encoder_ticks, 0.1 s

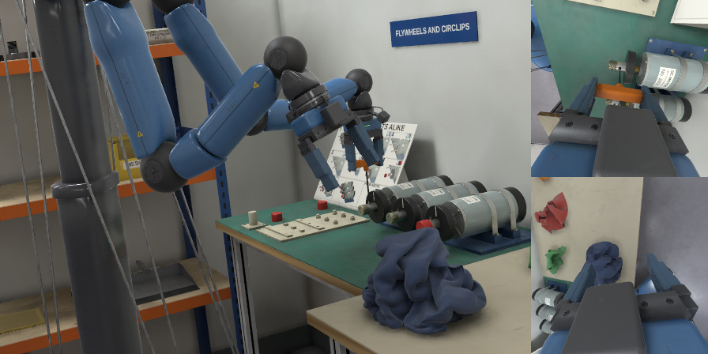R joints 12 6 125 0 -105 33, 506 -306 330, 43 -9 -90, -65 -72 -24, 94. L joints 29 20 86 0 -105 94, 493 448 204, 0 -1 -100, 84 54 0, 75. Torso joints 823. Camera 595 -1547 562, -19 97 -18, 98 17 -11
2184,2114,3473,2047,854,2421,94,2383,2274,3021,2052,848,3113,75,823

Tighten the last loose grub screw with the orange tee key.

2184,2114,3473,2047,854,2421,94,2383,2274,3023,2052,848,3431,65,823
